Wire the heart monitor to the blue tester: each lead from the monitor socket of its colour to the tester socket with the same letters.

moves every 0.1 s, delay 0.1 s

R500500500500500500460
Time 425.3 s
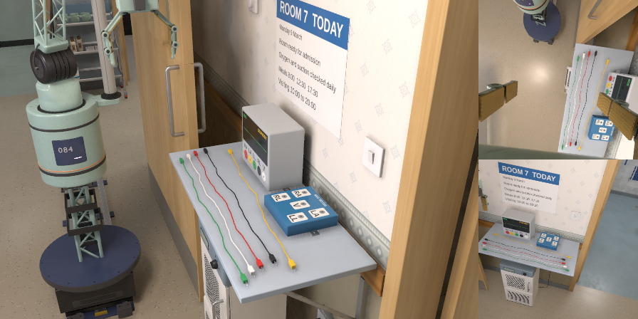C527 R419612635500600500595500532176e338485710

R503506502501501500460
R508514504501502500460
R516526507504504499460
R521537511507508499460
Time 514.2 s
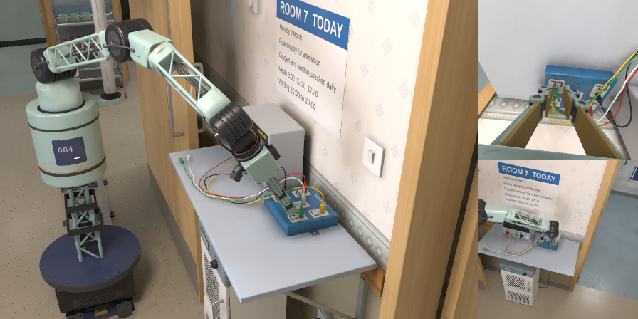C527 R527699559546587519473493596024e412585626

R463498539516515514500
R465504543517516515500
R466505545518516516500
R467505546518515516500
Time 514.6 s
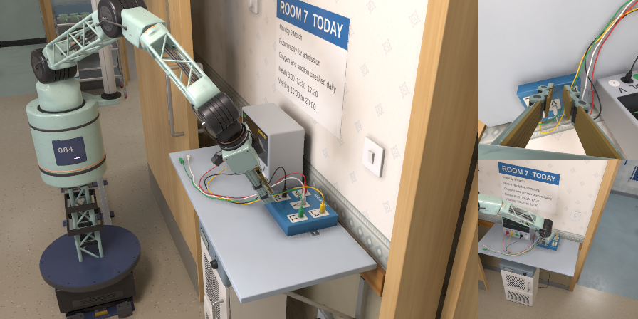C527 R511699577536589528501470595024e408571631

R468507546518515516500
R469507547518516517500
R469507547518516517500
R469507547518515516500
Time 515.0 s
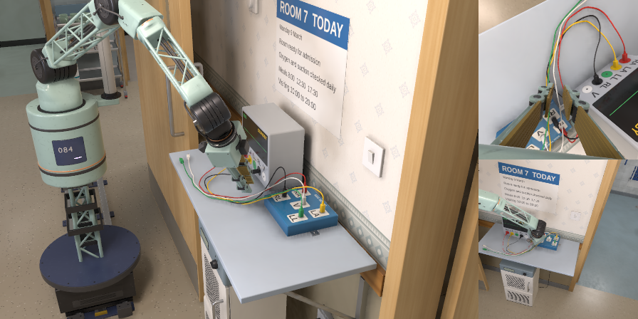C527 R497702597526587541533452581024e406564634

R468505547518515516500
R468504546518515517500
R468504546517515518500
R468503546517515518500
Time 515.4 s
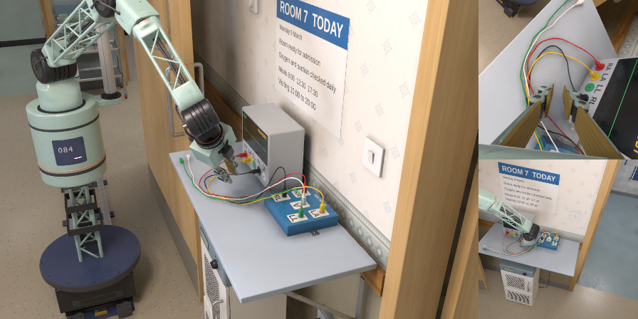C527 R483704617520581556563446556024e404559636

R468502546516515517500
R468502546516515518500
R468500546516514518500
R468500545516514518500
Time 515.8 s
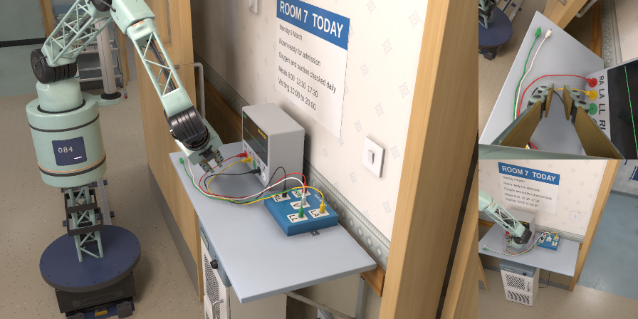C527 R469705637516572568586456526024e402555637

R467500545516514518500
R468501545516514518500
R469502546516514518500
R471504544514513517500
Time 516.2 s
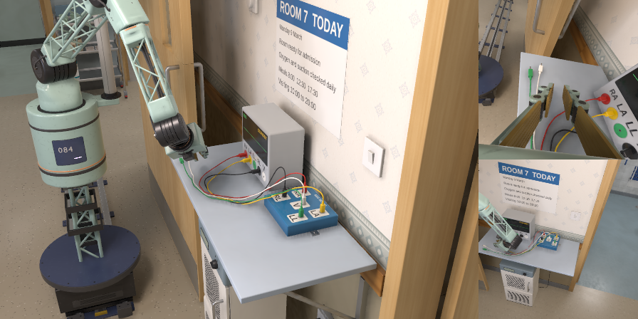C527 R454705657517560578597477497024e399554636

R475506539513511515500
R482508530510508511500
R489509520506504507500
R495506510503501504500
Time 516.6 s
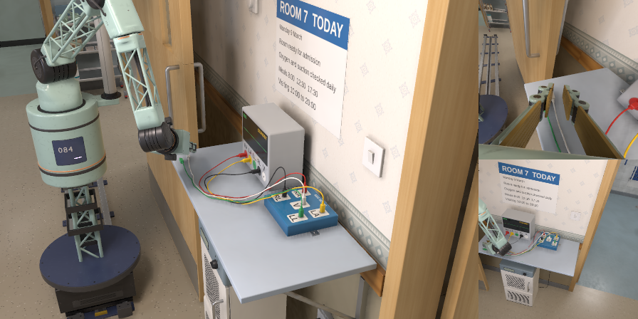C527 R445708672520551584598498478024e399556634

hold
hold
hold
hold
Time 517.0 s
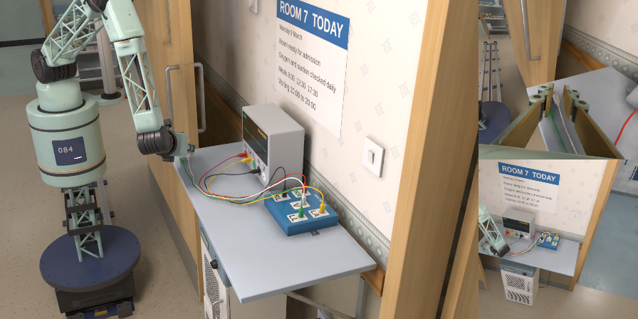C527 R444709673519550584598500478024e400557634

hold
hold
R501509502
R501518503
R501517502
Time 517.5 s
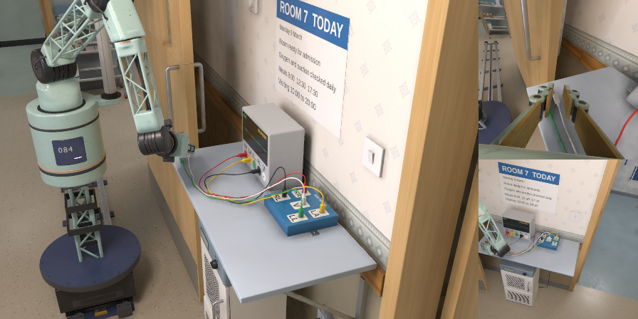C527 R444712674519550585598500478024e401560633

R500510500
R500504500
hold
hold
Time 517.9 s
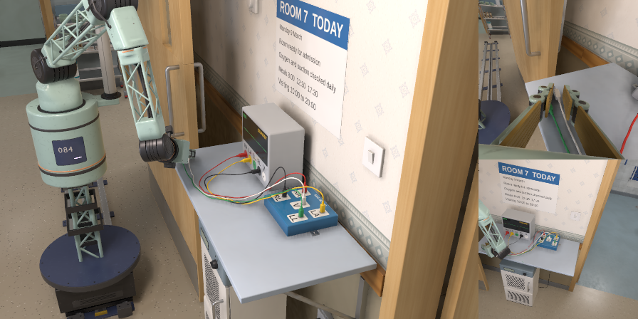C527 R444715674519550585598500478024e402562632

R500501500500500500476
hold
hold
hold
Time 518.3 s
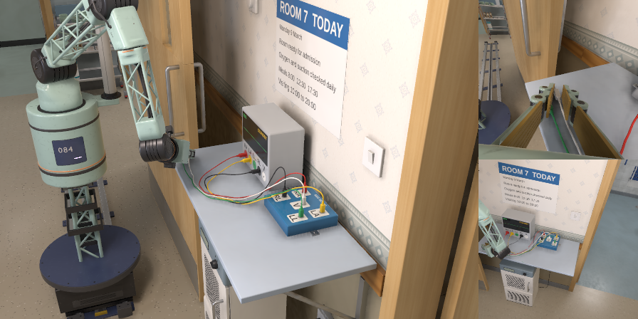C527 R444715674519549585598500478012e402562632

hold
hold
R501499498
R504492491500503500500
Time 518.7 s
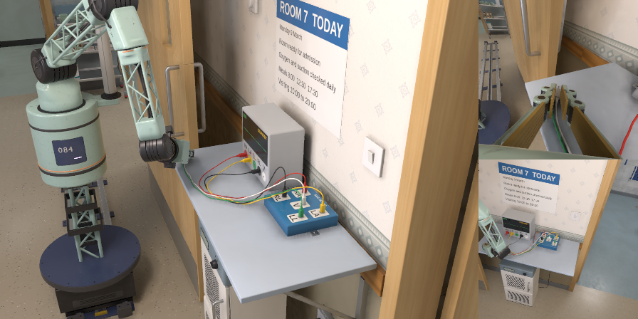C527 R444715674519550585598500478012e402562632

R509485482499506499500
R517484468499512499500
R526486458499517499500
R531490452499520498500
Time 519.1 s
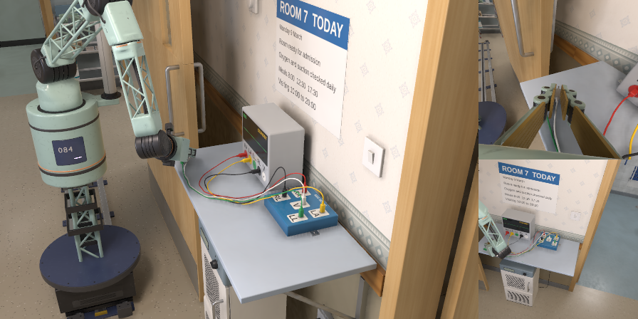C527 R450710664529551581594500466012e396557630

R533493451499523498500
R534495450499524498500
R535495451499524498500
R537497453499525498500
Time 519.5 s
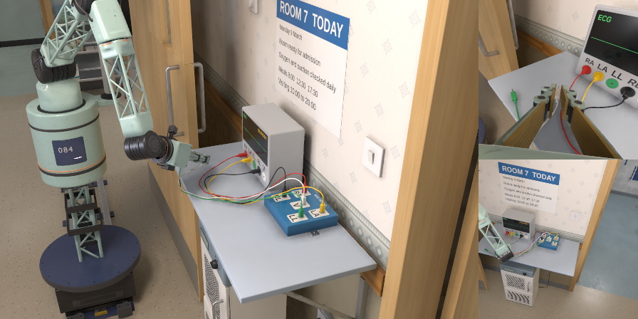C527 R465707642553551568579499439012e390557626

R538499455499525498500
R540501458500526499500
R542502462501526500500
R546503471500524500500
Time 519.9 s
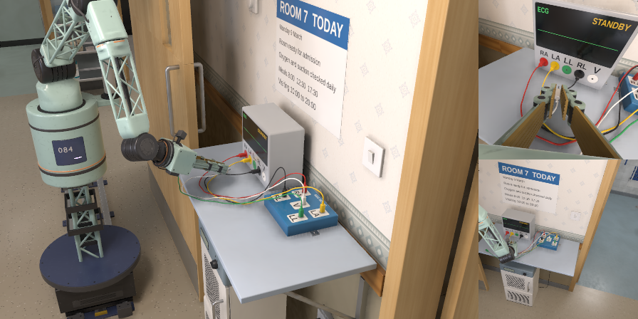C527 R480706626571550550558499418012e390558625

R547503481500520500500
R540502493499513500500
R528501500499507499500
R514500502
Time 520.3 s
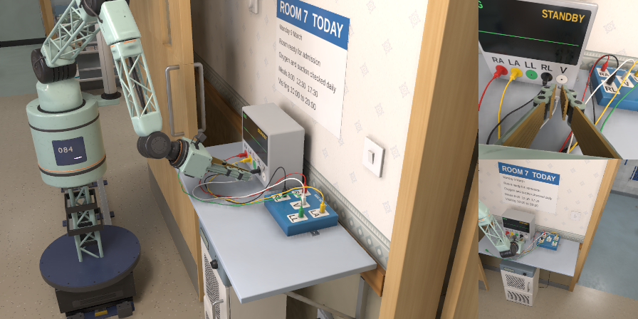C527 R501707617581550530534501406012e399559631

hold
hold
hold
hold
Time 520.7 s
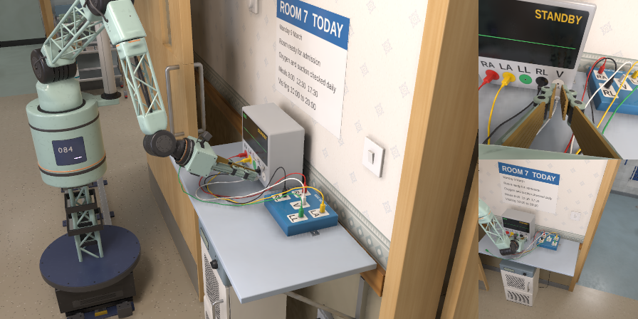C527 R503707617582549528532500405012e400559632

hold
hold
R503500502500499501500
R506500503499498502500
R508500503
